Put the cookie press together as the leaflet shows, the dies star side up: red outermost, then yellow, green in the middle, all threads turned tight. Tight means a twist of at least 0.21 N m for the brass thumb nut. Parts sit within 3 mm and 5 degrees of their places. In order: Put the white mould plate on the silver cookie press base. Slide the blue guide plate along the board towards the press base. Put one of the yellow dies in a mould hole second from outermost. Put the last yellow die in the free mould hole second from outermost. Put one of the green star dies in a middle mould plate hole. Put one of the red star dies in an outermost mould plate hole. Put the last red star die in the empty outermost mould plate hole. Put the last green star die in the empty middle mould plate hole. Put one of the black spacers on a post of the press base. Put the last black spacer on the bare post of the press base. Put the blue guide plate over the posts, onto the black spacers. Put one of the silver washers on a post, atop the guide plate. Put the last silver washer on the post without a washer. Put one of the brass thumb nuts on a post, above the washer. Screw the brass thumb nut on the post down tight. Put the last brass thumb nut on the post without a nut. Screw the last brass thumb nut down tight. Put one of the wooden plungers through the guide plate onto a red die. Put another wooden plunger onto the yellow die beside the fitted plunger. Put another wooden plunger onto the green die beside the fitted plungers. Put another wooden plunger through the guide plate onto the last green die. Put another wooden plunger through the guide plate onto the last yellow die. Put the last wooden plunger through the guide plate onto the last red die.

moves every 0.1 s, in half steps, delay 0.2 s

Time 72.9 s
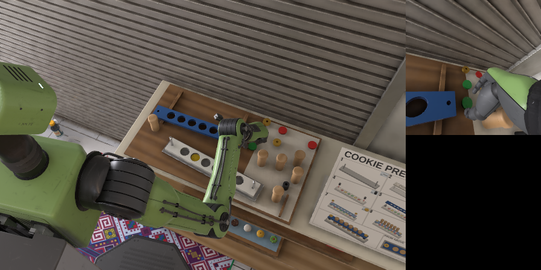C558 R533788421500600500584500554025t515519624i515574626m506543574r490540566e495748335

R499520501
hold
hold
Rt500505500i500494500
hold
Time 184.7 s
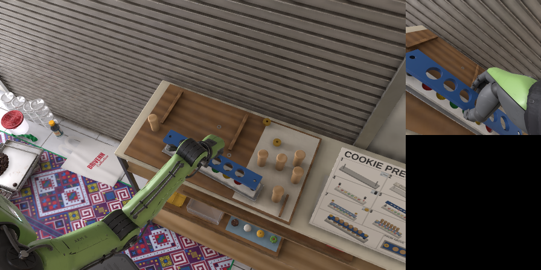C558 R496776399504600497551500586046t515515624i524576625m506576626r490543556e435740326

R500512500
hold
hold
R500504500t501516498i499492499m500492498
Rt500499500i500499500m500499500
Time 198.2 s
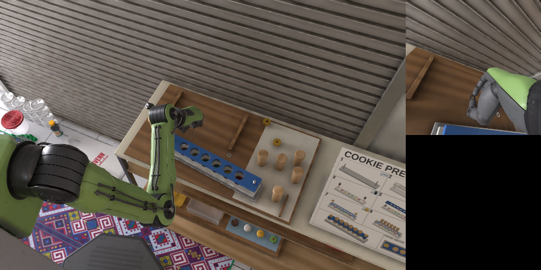C558 R476778431501600500574499567003t518534607i518559608m506543568r490542560e457749343

R439490454498484501500
R465520472498488501500m500500499
R482532491498492501500t500503499i500497499
Rm500500501
R497508503r500500501
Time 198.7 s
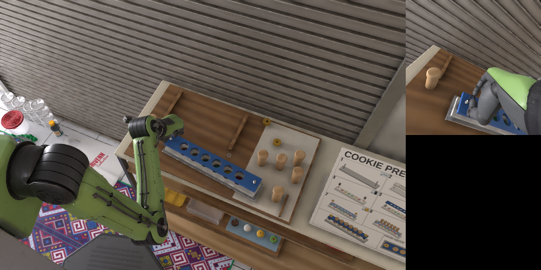C558 R462775420500600500565500576003t518533606i518559608m506544567r490542559e453751331

hold
hold
hold
R497504500
R496506501500498500500
R496510501
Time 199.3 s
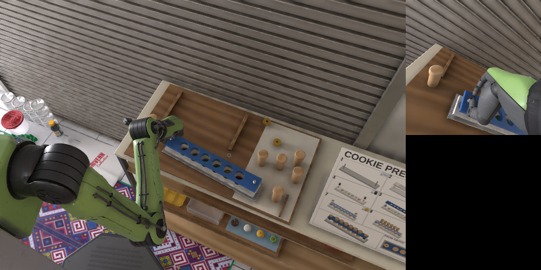C558 R461776420500600500564500577003t517533607i518559608m506544568r490542560e452751330

R498514501500498500500
hold
hold
hold
R499506498
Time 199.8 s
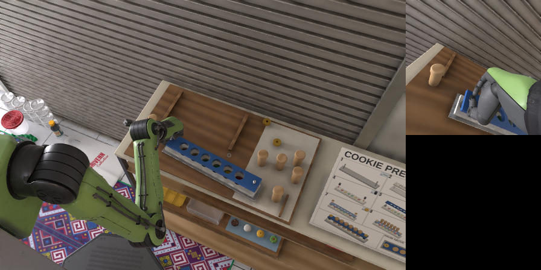C558 R461777420500600500563500578003t517534607i518558608m506544568r490542560e451752330

R502506499
hold
hold
hold
R500510500
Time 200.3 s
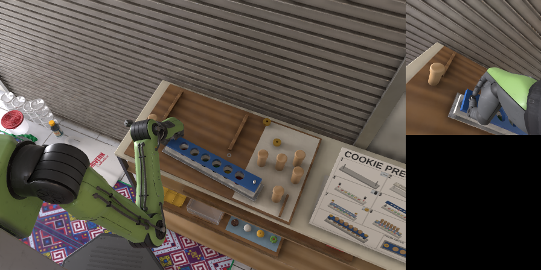C558 R461778420500600500563500578003t517534607i518558608m506544568r490542560e451752329

R499516498
R499512498500498500500
hold
hold
R498504501t500501499i500499499
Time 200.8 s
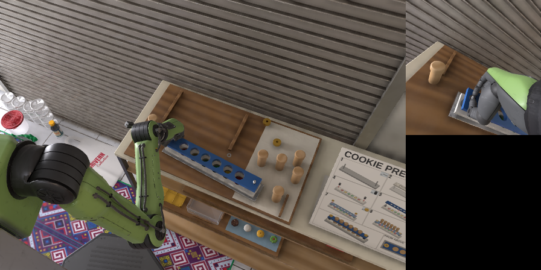C558 R461780420500600500562500578003t517534607i518558608m506544568r490542560e451752329

Rt499500500i500499500
Rt500498500i500502500
Rt500497500i500503500
Rt500494501i499508500m500500501r500500501
R498498501500502500500t500494500i499508500m500499504r500499503
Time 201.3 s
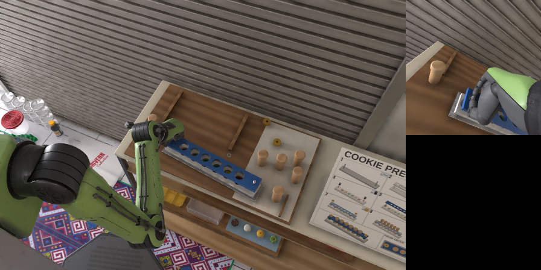C558 R462780420500600500562500578004t517533607i518558608m506544568r490542560e451752329

R503476500500510500500t500496500m500499505r500499504
R514456501498520501500m500500504r500499504
R541472503495538504500m500500503
R571500505494554505500r500500502
R588520501494562505500
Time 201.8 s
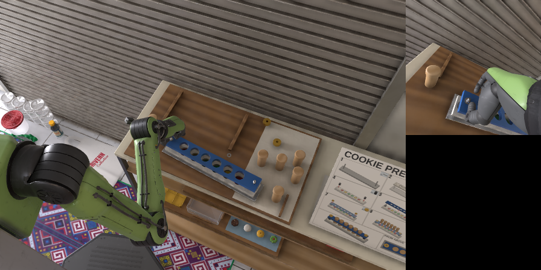C558 R463775420499600500568501573015t517526607i517568608m506543572r490541564e453751332

R596528494494562502500
R598526488497562500500
R598520485497562497500
R599516479498562494500
R597514473501558492500
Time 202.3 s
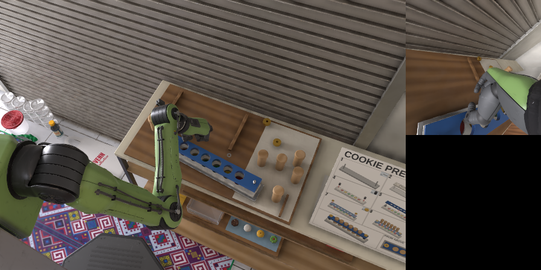C558 R486778419494600497596507526015t517526607i517568608m506543574r490541566e463745341

R583528472502538490500
R567544474502516490500
R539550481501494494500
R512544493500480497500
R500528500502484499500
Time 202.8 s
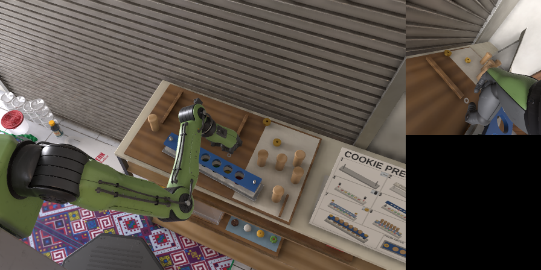C558 R510786413499600500599501484015t517526607i517568608m506543574r490541566e471740344

hold
R498504501500498500500
hold
hold
hold
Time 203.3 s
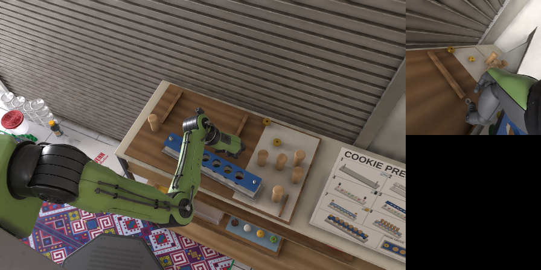C558 R512791412500600500600500494015t517526607i517568608m506543574r490541566e471741340

R498518501500490500500
R498532501500482500500
R498536501500480500500
R498534501500482500500
R497522500500488500500
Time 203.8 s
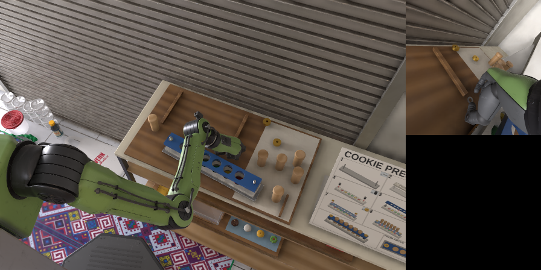C558 R512795412500600500600500503015t517526607i517568608m506543574r490541566e470741339

hold
R498508501
hold
hold
Rt500505500i500495501
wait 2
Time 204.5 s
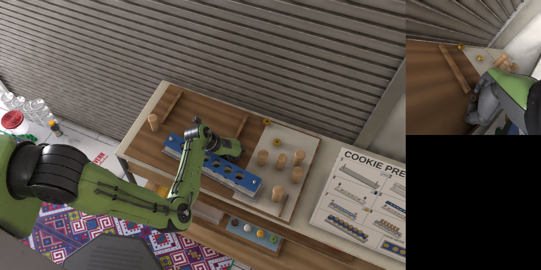C558 R512798412500600500599500510015t517526607i517568607m506543574r490541566e470741337

Ri500495500
Rt500501500
Rt500502500i500495500
Rt500502500i500495500
Rt500503500
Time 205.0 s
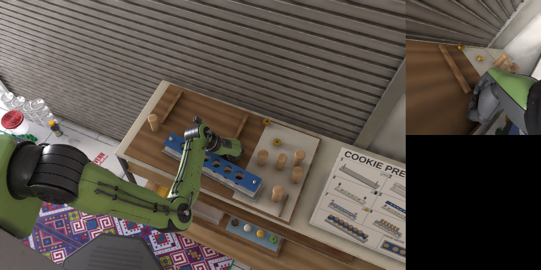C558 R512798412500600500599500510006t517531606i518562607m506543574r490541566e470741337

Rt500503500i500495500
Rt500503500
Rt500499499i500499499
Rt501501498i501497498m500500498r500500498
Rm500500497r500500497
Rt500502499m500500497
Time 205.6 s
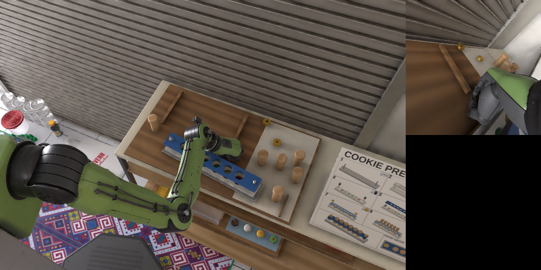C558 R512798412500600500599500510003t517534607i518559608m506543574r490541566e470741337

Rt500502499m500500497r500500497
Rm500500497r500500497
Rm500500497
R496502501500504500500m500500497r500501498
R496496501500508500500
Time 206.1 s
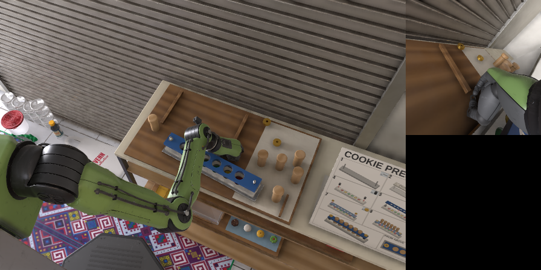C558 R512798412500600500599500510003t517533606i519559607m506543569r490541561e470741337

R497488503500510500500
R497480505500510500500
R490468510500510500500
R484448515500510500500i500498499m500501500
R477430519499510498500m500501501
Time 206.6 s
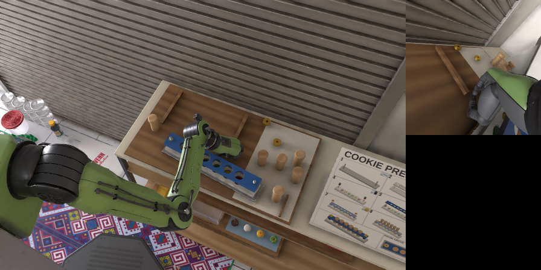C558 R511795412500600500600500504003t517533606i519559607m506543567r490542560e470741338

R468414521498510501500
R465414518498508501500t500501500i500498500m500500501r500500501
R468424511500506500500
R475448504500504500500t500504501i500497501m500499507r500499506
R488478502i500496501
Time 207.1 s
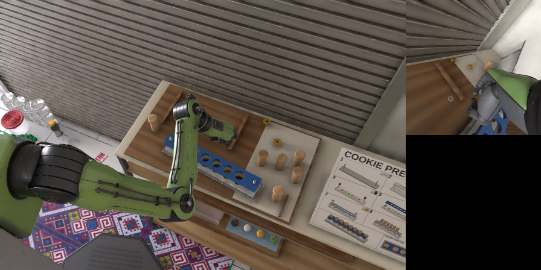C558 R505775417500600500600500495000t518535605i519557607m506544567r490542560e471739344

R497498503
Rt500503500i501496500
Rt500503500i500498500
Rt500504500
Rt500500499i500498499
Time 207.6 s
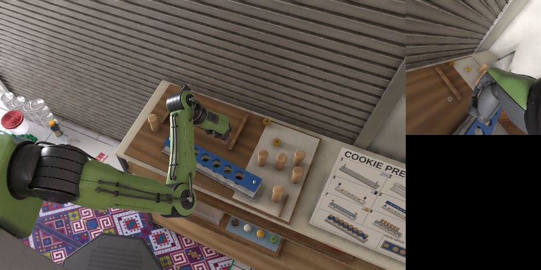C558 R502768417500600500600500493000t518539606i519553608m507543574r490541566e472739346

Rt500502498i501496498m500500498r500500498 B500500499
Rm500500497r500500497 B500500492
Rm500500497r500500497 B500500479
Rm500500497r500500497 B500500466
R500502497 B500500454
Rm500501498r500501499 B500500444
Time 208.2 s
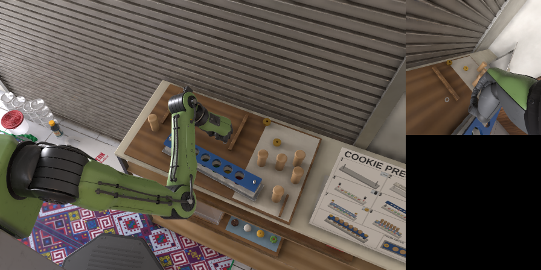C558 R504768414500600500600500490000t517540606i519551608m507543571r490541563e472739344

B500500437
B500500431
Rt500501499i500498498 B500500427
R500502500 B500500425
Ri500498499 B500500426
